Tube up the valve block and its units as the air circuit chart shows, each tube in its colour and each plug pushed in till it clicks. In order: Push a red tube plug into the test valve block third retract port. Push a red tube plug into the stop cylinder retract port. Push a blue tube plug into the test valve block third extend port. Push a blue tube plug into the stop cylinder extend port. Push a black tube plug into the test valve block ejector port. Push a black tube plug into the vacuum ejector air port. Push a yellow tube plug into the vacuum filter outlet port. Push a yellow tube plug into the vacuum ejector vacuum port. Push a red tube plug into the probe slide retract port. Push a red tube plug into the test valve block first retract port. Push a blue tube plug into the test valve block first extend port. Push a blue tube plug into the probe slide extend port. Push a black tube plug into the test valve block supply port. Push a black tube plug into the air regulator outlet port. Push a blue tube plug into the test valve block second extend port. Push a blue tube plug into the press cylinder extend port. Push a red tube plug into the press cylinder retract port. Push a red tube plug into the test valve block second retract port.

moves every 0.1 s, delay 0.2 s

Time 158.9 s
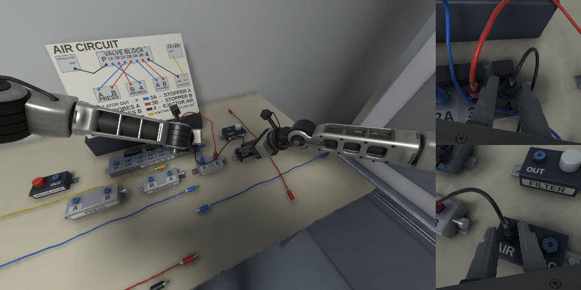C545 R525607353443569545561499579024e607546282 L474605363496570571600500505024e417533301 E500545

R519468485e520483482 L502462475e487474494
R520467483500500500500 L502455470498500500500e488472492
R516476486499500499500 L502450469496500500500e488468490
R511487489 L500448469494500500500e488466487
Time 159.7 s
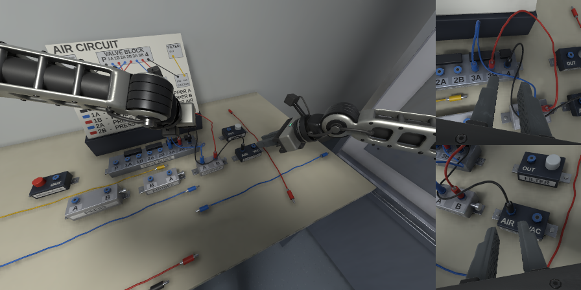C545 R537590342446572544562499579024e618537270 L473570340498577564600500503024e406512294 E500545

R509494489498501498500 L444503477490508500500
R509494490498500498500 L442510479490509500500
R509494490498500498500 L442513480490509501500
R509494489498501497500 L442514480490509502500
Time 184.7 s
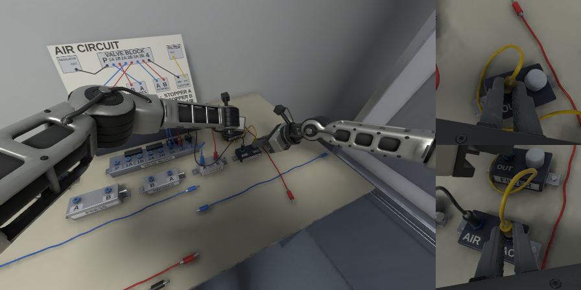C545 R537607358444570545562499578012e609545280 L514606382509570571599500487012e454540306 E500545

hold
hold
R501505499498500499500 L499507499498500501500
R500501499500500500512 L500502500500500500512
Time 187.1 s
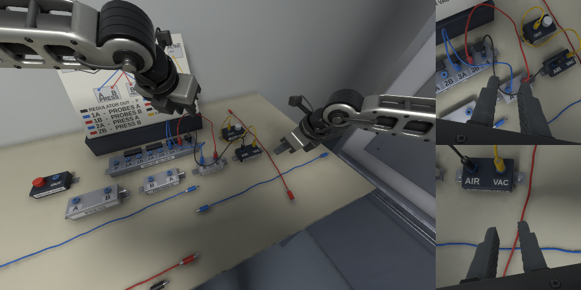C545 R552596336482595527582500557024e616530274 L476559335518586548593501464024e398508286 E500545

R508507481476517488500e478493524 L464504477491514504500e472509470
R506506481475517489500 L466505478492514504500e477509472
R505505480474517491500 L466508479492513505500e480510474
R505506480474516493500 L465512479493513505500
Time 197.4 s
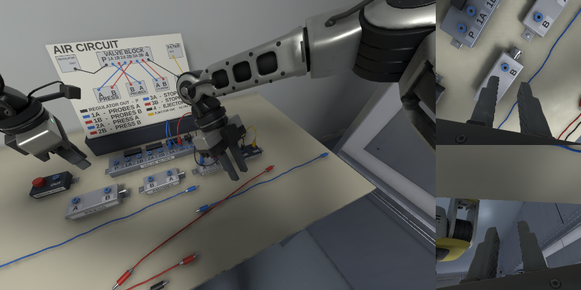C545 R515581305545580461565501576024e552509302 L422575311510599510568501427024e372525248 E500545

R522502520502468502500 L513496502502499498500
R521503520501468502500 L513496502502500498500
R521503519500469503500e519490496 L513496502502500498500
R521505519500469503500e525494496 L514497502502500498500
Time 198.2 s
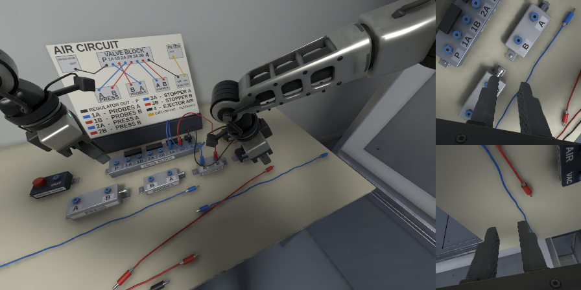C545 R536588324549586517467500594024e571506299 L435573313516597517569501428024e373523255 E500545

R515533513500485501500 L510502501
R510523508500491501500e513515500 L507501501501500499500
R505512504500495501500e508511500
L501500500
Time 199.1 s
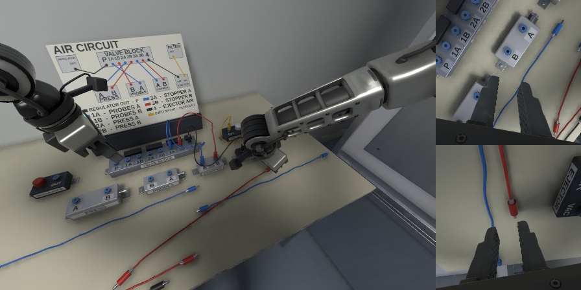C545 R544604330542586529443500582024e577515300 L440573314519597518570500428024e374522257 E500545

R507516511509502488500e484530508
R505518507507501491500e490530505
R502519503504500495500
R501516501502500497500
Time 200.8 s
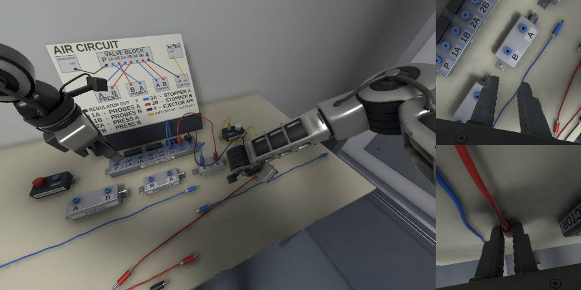C545 R548616335559571538445500584012e571529303 L440573313518597518569500428024e375522258 E500545

R538468481499498500500 L492514494493506508500
R552475480500498499500e558485474 L492514495493506508500
R559482484501500498500e565500466 L492512495494506507500
R562487499501504499500e558508462 L493510496495505506500
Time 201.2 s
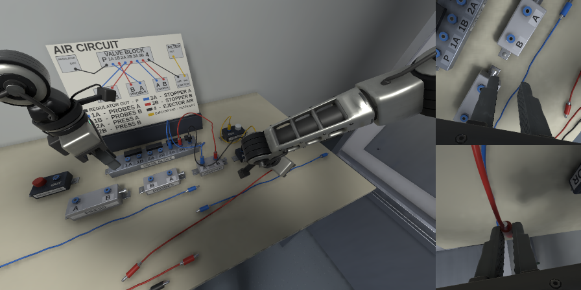C545 R559601329556573539443500582012e590519295 L436579311509599508563500422024e376522262 E500545

R562489513500507499500e548509462 L495508497497503505500
R559491520500508499500 L497505498498502503500
R553494520501508499500e523508476 L498502499
R541503516501506499500e513511486
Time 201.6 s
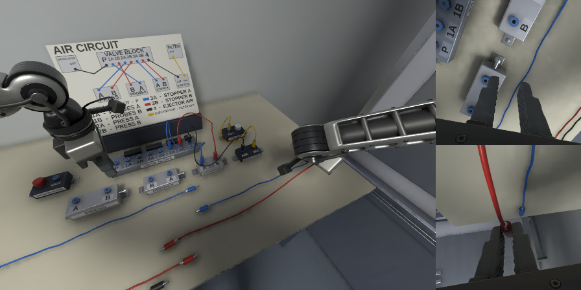C545 R583596329559572536447500585012e608521282 L434583310501600501558500419024e377522264 E500545

R530513512500504500500e506510494
R516520507500502500500
R506521502
R500514500
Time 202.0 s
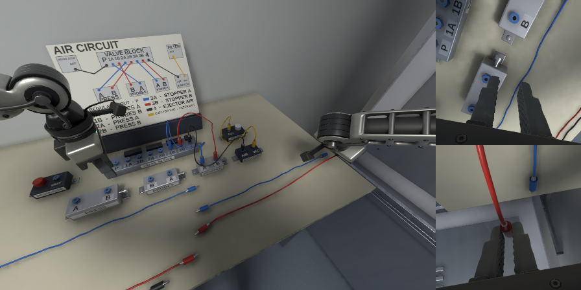C545 R603599336563571530456500590012e615527275 L433584310500600500557500418024e377522264 E500545

hold
hold
hold
hold
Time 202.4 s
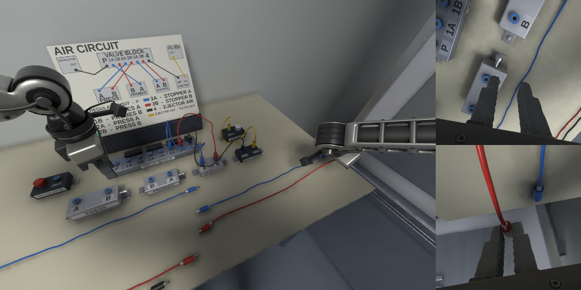C545 R604604336563571531456500590012e614528276 L433584310500600500557500418024e377522264 E500545

L513503497498500502500
L528506493497500504500
L540507490497501505500
L548507488496501506500
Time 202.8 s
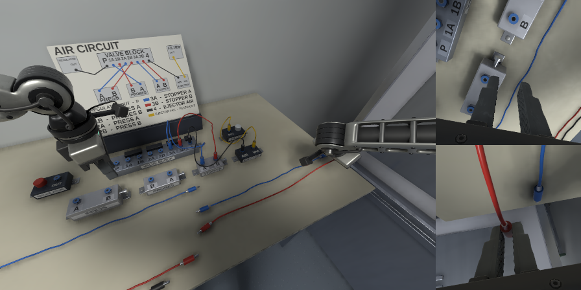C545 R604604337563571531456500590012e614528276 L436585309499600499557500418024e379521267 E500545

L552509486495500506500e545492549
L554510486495500507500e555492548
L553513485494501509500
L552516485492501511500
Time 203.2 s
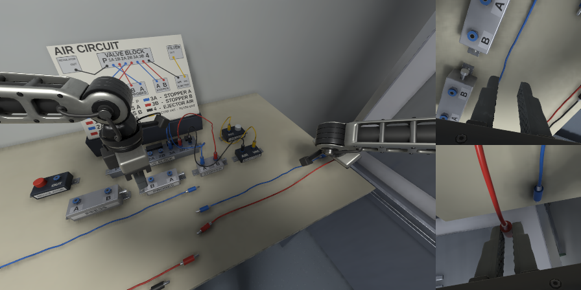C545 R604603336563571531456500590012e614528276 L458588303488599492557500418024e401517291 E500545

L551518485491501512500
L550519485491501513500
L545519487492501511500
L538518489493501509500
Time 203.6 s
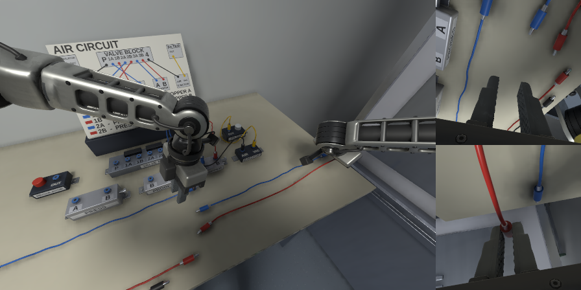C545 R604603336563571531456500590012e614528276 L481595296470594481556501417024e434522305 E500545

L528515492495501506500
L519511494498500503500
L510506497500500501500
hold
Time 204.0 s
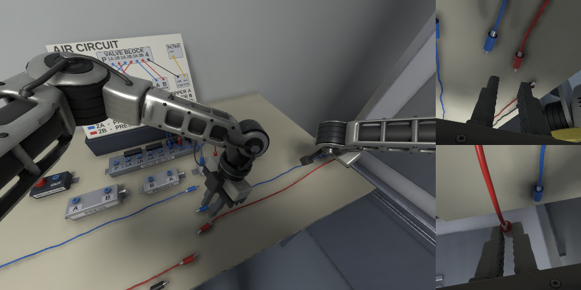C545 R604603336563571531456500590012e614528276 L496603291458587473555500416024e453530306 E500545

hold
hold
hold
L495504497497499504500
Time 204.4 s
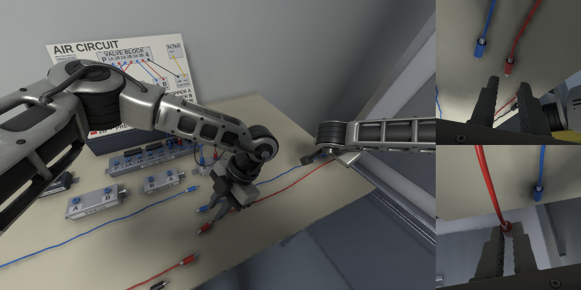C545 R604603336563571531456500590012e614528276 L498603291458587473555501416024e454530306 E500545

L490509494493498509500
L487514491491497511500
L486516490491497512500
L490518493493498509500
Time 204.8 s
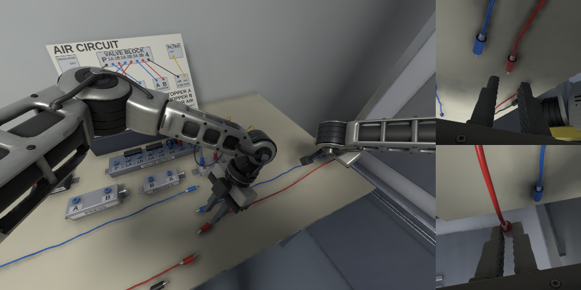C545 R604603336563571531456500590012e614528276 L494607289450579465557500418024e456535306 E500545

L496520497497500504500
L499517500499500502500
L500512500
L500506500
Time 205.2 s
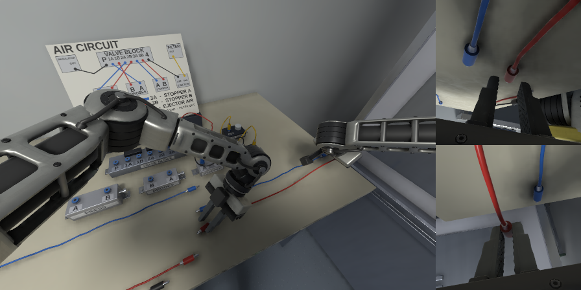C545 R604603336563571531456500590012e614528276 L491614287443571459558500419024e459541305 E500545

L500502500500500500500
hold
hold
L500500500500500500476
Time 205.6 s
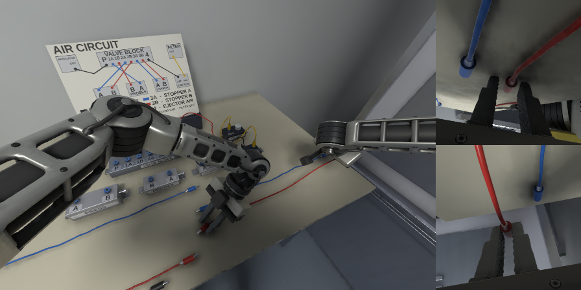C545 R604603336563571531456500590012e614528276 L491617287443571458559500419024e460543304 E500545

hold
hold
hold
hold
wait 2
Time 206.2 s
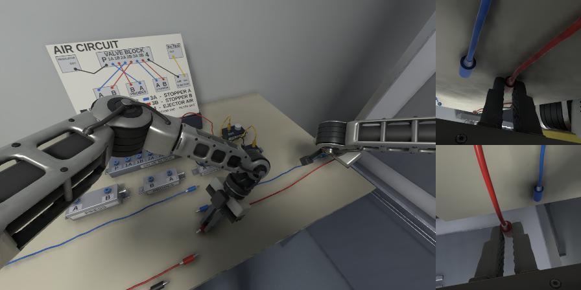C545 R604603336563571531456500590012e614528276 L491617287443571458559500419012e460543304 E500545

hold
R485496497497505506500 L504487502501500498500
R467492493495510512500 L507474504503500495500
R452488490493513518500e488491513 L507465506506499492500
R443487488492516522500 L504462508508497490500
R437486488493517524500 L494467514511493486500
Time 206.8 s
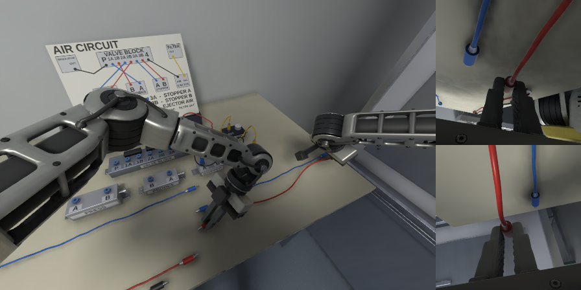C545 R597601335558578524463500593012e612527278 L493611288446574460559499419012e458539305 E500545

R434486488495517524500 L482475519515489483500
R433486489497518525500 L474481522518486482500
R434486489498518525500 L470484523519485481500
R435486490500517525500e494500506 L469484524520485482500e430480475
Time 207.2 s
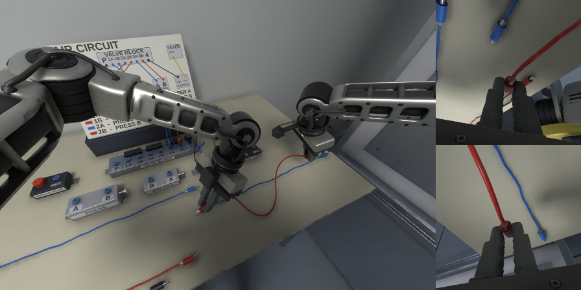C545 R566595330527596503490500600012e606526285 L489596295470592473568500427012e433522305 E500545

R433486491502517525500 L467483525522485484500
R432486492503517524500 L466484526522485486500
R432487493504516523500 L465486527521486487500
R432489493505514521500 L463489527521487490500
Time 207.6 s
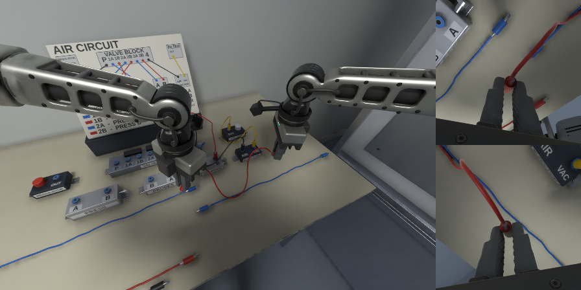C545 R541589326495600501514500599012e604526287 L477590304497600497582500443012e409516296 E500545

R433492493506513519500e480504514 L462490527520487492500
R433494493507513518500 L462492526519488493500
R433495493507512516500 L461494526517490494500
R434497493507510514500 L461497525516491495500
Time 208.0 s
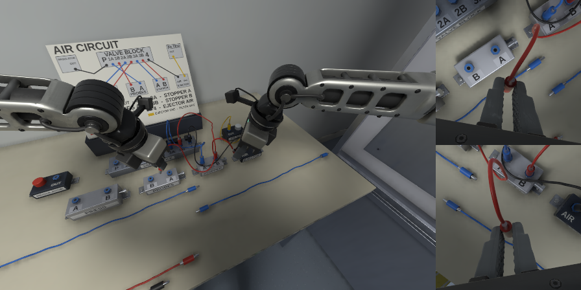C545 R511584324466593513536500593012e597528292 L461584316512595529592500461012e387518278 E500545

R434499493507509513500 L460499525515492496500
R435500493507509512500 L460500524514492497500
R438501494507509511500e448515512 L462500523513492498500
R446504496506507509500 L468503522511493498500
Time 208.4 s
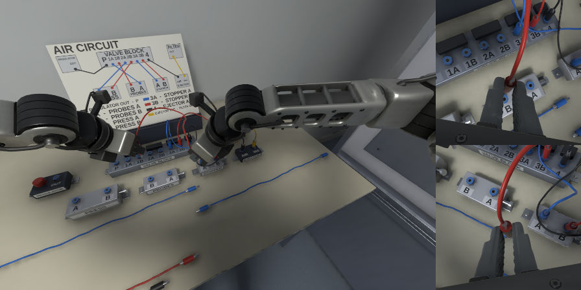C545 R478583321450581530552500586012e575534302 L442582329514582556597500476012e374527258 E500545

R455509498505505507500 L476508520509495499500
R465517503504504505500 L485516519506497500500e501502503
R474524507503502503500 L492523519504498500500e503500513
R482524508 L497523517
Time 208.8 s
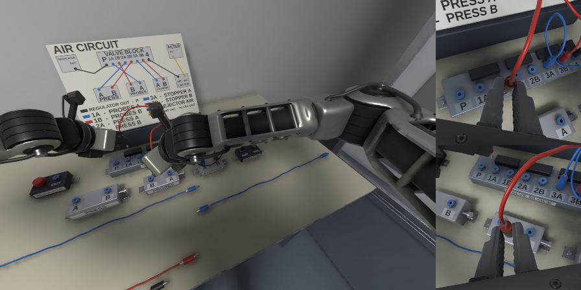C545 R456585319445572541560500580012e557542304 L429585339510572569599500485012e373529254 E500545

R489521508 L500520512
R495512504 L501511506
R499504501
R500501500
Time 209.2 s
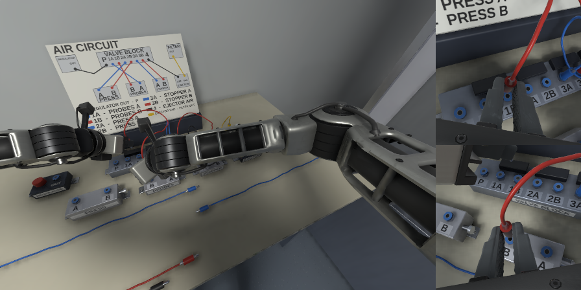C545 R449594322444571543561500579012e552547303 L428594345510570571599501486012e375530259 E500545

L500500500
L501501500500500499500
R498504499500501501500 L503504499
R497508497 L505508498
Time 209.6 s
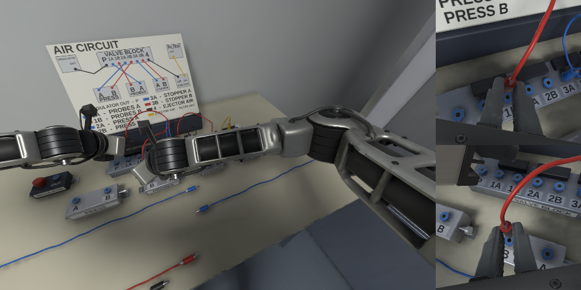C545 R449595323444570543561500579012e551548303 L428595346510570571599500486012e375530260 E500545

R497511496 L505511499
R498511497 L504512499500499500500
R499511499 L502511499
R499511500 L501511499
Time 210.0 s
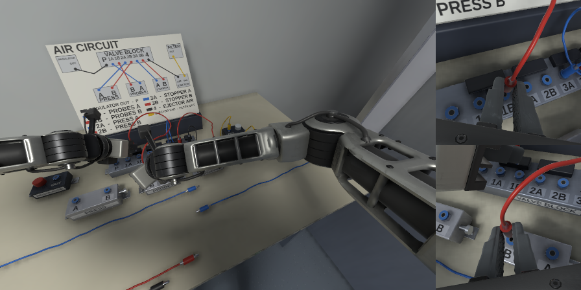C545 R448599321444570544561500579012e550551302 L430598345510570571599500486012e376532262 E500545

R500510500e498503499 L500510500
R500508500e499502499 L500508500
R500507500e499503499 L500508500
R500509500 L501509500
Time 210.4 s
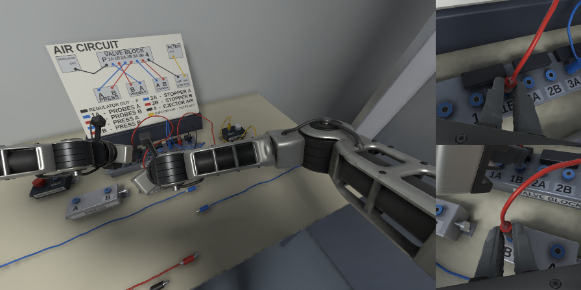C545 R447603321444570544562500579012e550553301 L430603345510570571599500487012e376533263 E500545

R500511500499500499500 L501511499
R501512499498500498500 L500512499498501499500
R501514499 L500514498496501499500
R501515499497500497500 L500515498
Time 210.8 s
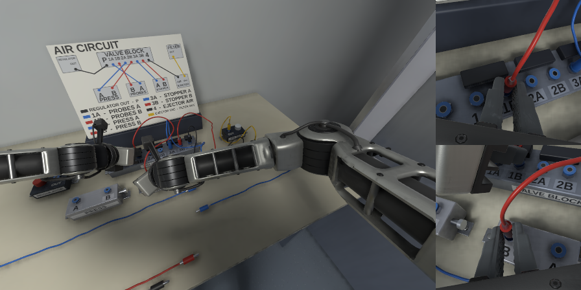C545 R447605322443570544562500579012e549554301 L430605345509569572599500487012e376535264 E500545

R501513499 L501512498496500500500
hold
hold
R501506499499500499500 L500506499498500499500
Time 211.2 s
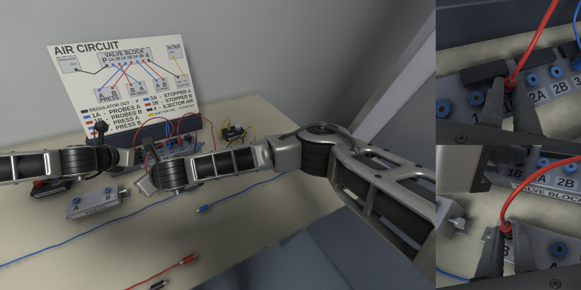C545 R447607322444570544562500579012e549555301 L430606346509570571599500487012e377535265 E500545

R500501500500500500512 L500501500500500499512
R500500500 L500500500
hold
hold
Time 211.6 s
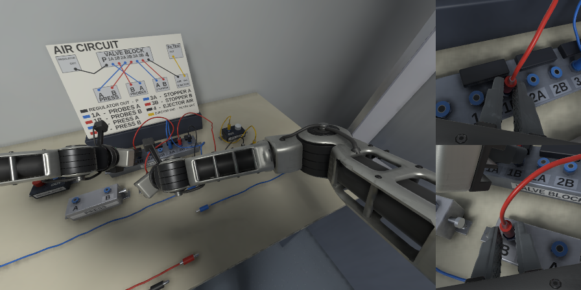C545 R448607321443569545562500579024e550555300 L430606345510569571599499487024e377535263 E500545

R501498499 L500498499
R507488495 L499488492
R514477490 L498476483e491490480
R519467485e519479507 L497463475e489487471
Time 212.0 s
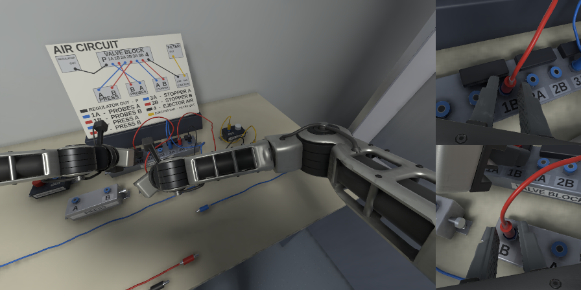C545 R448606321443570544562500579024e550555301 L430606345510570571599499487024e376535263 E500545

R521461484 L496455472498499501500
R520462485498500498500 L496450472496499501500
R519465487497500497500 L497447473494500500500
R524468491497499496500 L502448474492502501500
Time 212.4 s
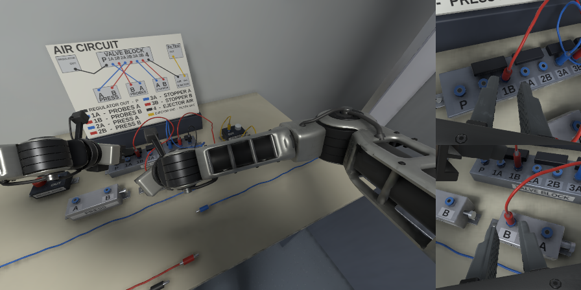C545 R455593315443569544562500579024e557547303 L429590335509570571599500488024e372531251 E500545

R532471496497498495500 L509452475491503501500
R545478504496496493500 L519467481490505502500
R554486512494493492500e554476490 L528484486490506502500
R558491517494492492500 L533495491491507502500
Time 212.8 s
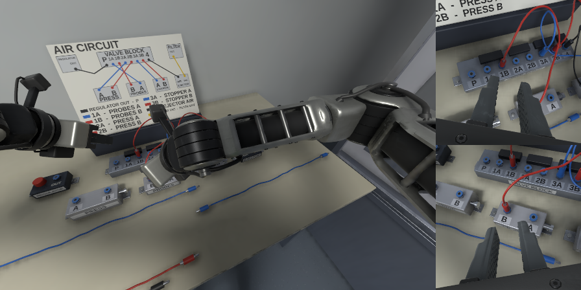C545 R466578311447574540560500580024e566537304 L430568323510577563599499486024e370529241 E500545

R559494517495492492500 L535499493491507502500e511481537
R559496517495492491500 L534502493490508502500e515477537
R560498518495491490500 L534505492490509503500e517480536
R561502518494489489500 L534507492489510503500
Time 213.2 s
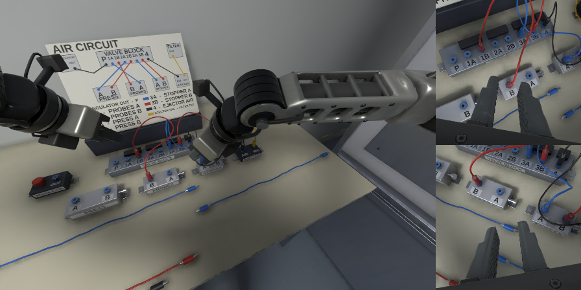C545 R491573316453583529551500586024e589529297 L443563318513586550597500475024e374522255 E500545

R561504518494488487500 L534509492487511504500
R561507517495487485500 L533512492486512506500
R561510517495486483500 L532515491485514507500
R561513517495484480500 L532518490484515508500
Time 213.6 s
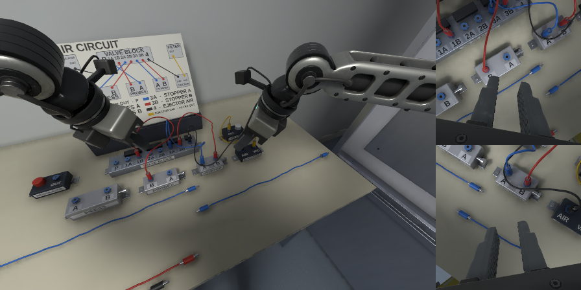C545 R521574325466593513535500594024e606527285 L460567314513595529591500459024e386513276 E500545

R561516518496482478500 L531520491483516510500
R561518518498481477500 L529522491483518512500
R562519519500481476500e499496500 L528523491484518514500e554502535
R562520520502481476500e500497500 L528523491485518515500
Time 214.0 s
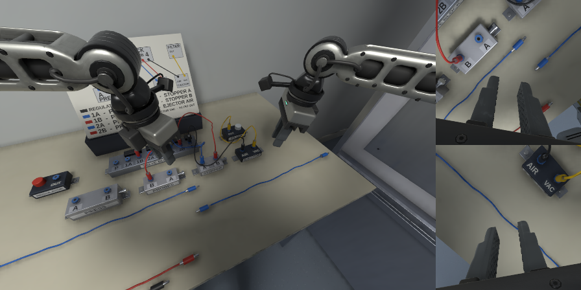C545 R545579331489599501513500599024e607526284 L472574310505600506581500441024e400512289 E500545

R561520520503481476500e502499498 L527524492486518516500
R558524520504482478500 L526528494488516515500
R555526521505484481500 L525530495490514514500
R549528519505488485500 L523531495492511511500
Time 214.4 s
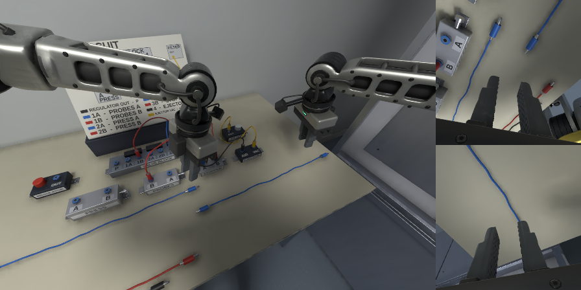C545 R575589340527596505481500598024e608526283 L486586306476596483559500419024e433517305 E500545

R540528515505491489500 L520531496495509508500
R529522511504493492500 L514525498498506506500
R519516508503495495500 L509517498499504504500
R509508505 L505509499
